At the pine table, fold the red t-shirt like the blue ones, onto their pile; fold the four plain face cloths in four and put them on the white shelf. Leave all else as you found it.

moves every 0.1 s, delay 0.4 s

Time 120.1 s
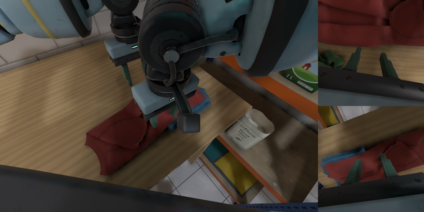C554 R505578292498600505414501448045e580506279 L487578324506600492415501448045e412532303 E509554

R480507487499497499500 L482506481499498499500
R488505492e489512506 L489503489499499499500
Re501523510
Re507530512 L501500500
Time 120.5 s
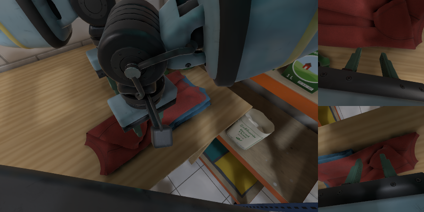C554 R496580287501600504417502445042e570505280 L479579316508599492417502445043e401533299 E509554

Re506531511
R499500500e503529509
Re501531508
R496501497e495526506 L496501496500499500500
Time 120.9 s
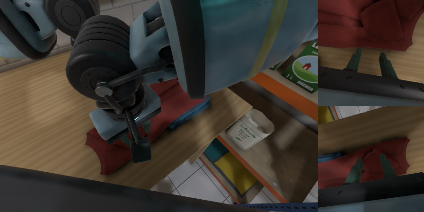C554 R490582284502600503418503442042e565511283 L474581311509599491418503443042e395534295 E509554

R489505492500498499500e486514503 L488504488500498499500
R482508487 L482507482499498499500
R478511485499499499500 L480509480499498499500
R479512486 L481509481
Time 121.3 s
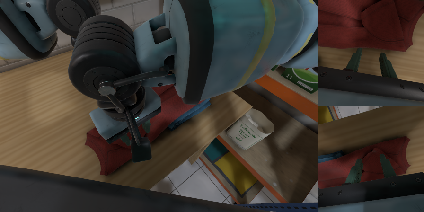C554 R490582284501600502418503442042e566524287 L474581311509599491418502443042e395534295 E509554

R482514487 L481513482e478502482
R484514488 L482515484e481503483
R486514489e484519500 L484515486
R489515492e489525501 L488516489
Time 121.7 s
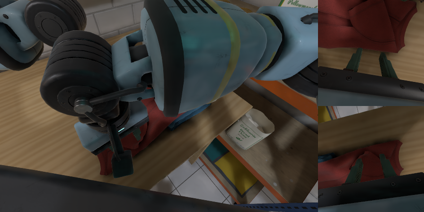C554 R483585279503600502419503441042e558529288 L467583304511599490420503441042e387536290 E509554

R493516496e491521500 L493517492
R496515498e496517500 L496517495
R498516498 L498518496
R499514498 L499515497
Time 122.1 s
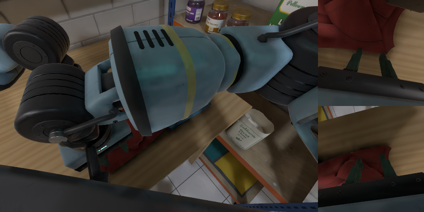C554 R476592274503600502419503441042e550534288 L459590297511599491420503440042e379539283 E509554

R499507499 L499508499
hold
L500502500
hold
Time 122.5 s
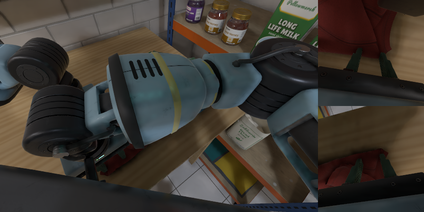C554 R474599272503600502419503441042e547542288 L457597294511599490420503440042e377542281 E509554

R501502501500499500490 L501502500500500500490
R503502502500500500490 L503502502500500500490
R505502503500500500490 L504502503499500500490
R505502504500500500495 L504502504
R505502504500500500490 L504502503500500500491
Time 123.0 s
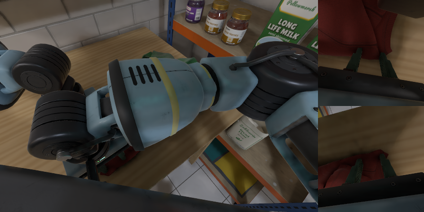C554 R473600272503600502419503441042e547542288 L457599294511599491420503440042e376543281 E509554

R504502503 L504502503
R504502503500500500490 L503503502499501500494
R504502504500500499490 L503503503
R504502503500500499495 L503503503500500500493
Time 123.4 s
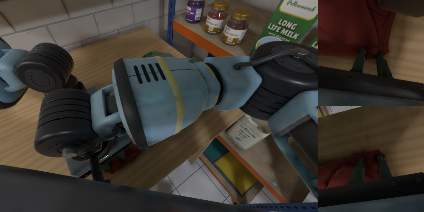C554 R475600273502600501420503441027e549542288 L458599295511599490420503440027e378543282 E509554

R503502503 L503503502500500500493
R502502502 L502503501500500501503
R502502502500500500503
R502502501500500500495 L501503501500500500495
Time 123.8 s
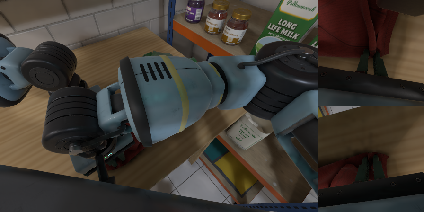C554 R476600274502600501420502441012e550543289 L460599296511599490419503441013e379543283 E509554

R501502501
hold
hold
hold
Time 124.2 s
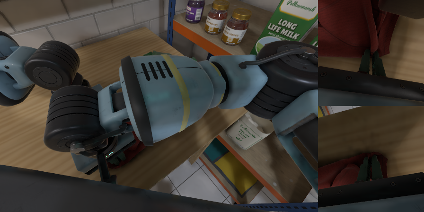C554 R477600274503600502420503441008e551542289 L461599297510599491420503441008e380543284 E509554

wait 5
R503492502 L502493502
R505483504 L504483504
R507478506500500501500 L506478506500500501500
R508478506500500502500 L508479506
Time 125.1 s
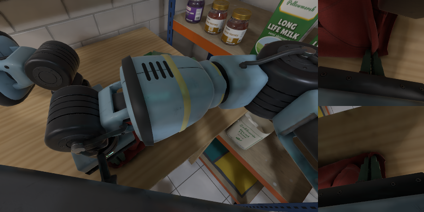C554 R477600274503600502420503441004e551542289 L461599297511599491420503441004e380543284 E509554

R509479507500501502500 L509480507499500502500
R510480508499501502500 L510479509499500502500e516487512
R511481509499501502500 L512480510500500502500e517485512
R513480510499501502500 L513481510500500503500
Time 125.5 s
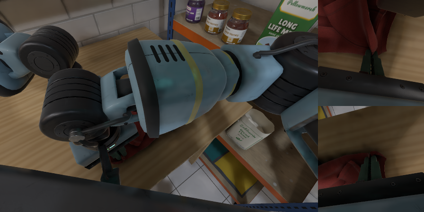C554 R479593276501600502420502441004e553539289 L463592298510599491419502441004e382541286 E509554

R514481511500501503500 L514482511500500503500
R515483511499501503500 L515482512500500503500
R516483512499501504500 L516483513500500503500
R516484513499502504500 L516484514500500504500
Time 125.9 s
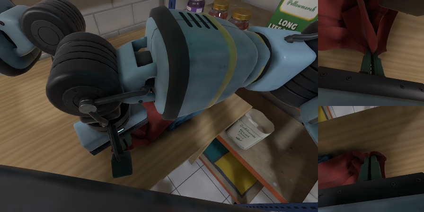C554 R484584280498600501419499442004e560536289 L467583302507599490419500441004e388536290 E509554

R517485514499502504500 L517486514500500504500
R518487514499501504500 L518487514500500504500
R519488515499501504500 L519488515500500504500
R519490515499502504500 L519490516500501504500
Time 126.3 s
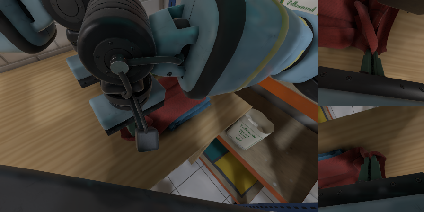C554 R491576285493600500418494443004e569534289 L474575307502599489419496441004e397531296 E509554

R519491515499502505500 L519492516499501504500e530490508
R519492515499502505500 L519492516499500504500
R520494515500502504500 L520493516500500504500
R518496515500501504500 L518496515500500504500e529491504
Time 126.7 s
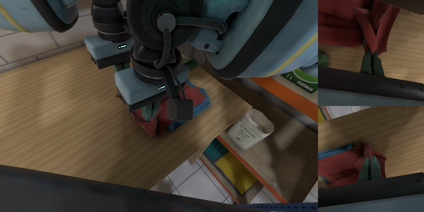C554 R499571291487599499417488445004e579533287 L482570314496599489420490441004e408527301 E509554

R511498509 L511498509e517491501
R504499503
hold
L499501500
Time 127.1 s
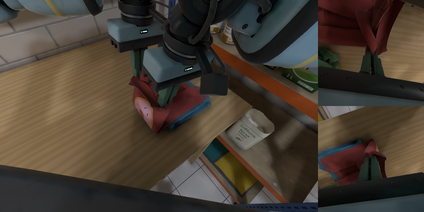C554 R507567298480598499417482448004e590535285 L491566320490599487420485442004e422523304 E509554

hold
hold
hold
L500500500
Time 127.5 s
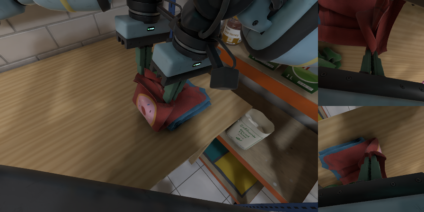C554 R509567300478598498417481448004e593536284 L492566322489599488420484442004e426521304 E509554

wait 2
Re503491498
Re506478496
Re505469493
R500500500499500500500e504468492
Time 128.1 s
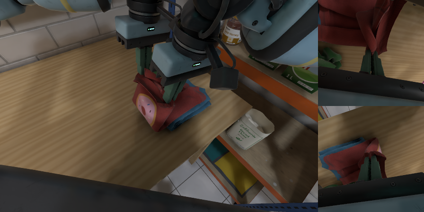C554 R509567300479598498417481448004e593536284 L493566322489599488420484442004e426521304 E509554

Re503468491
Re502469490
Re500471490
Re498471489
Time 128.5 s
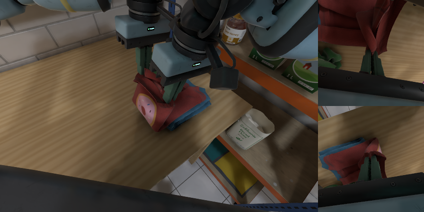C554 R509567299479598498417481448004e594528282 L493566322489599487420484442004e426521304 E509554

R500500499e497472489
Re498483493
hold
hold
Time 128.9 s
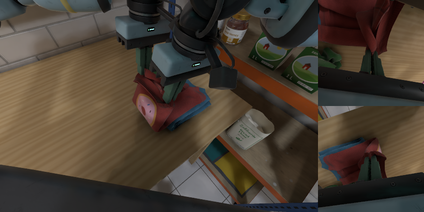C554 R509567300479598498417481448004e594514278 L493566322489599488420484442004e426521304 E509554

L500500501
hold
hold
R508500507500501502500 L508500506500500502500
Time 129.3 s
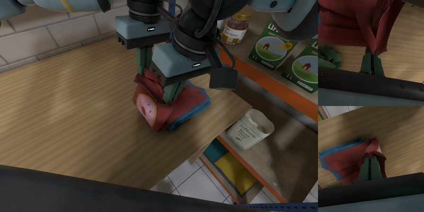C554 R509567300478598498417481448004e593507275 L493566322489599488420484442004e426521305 E509554

R516499513500502503500 L516500513500500504500e527492501
R521500515499502504500 L520501515500501505500e531489499
R520502514499502504500 L519501515500501504500e531493499
R517504514500501503500 L517503514500500504500
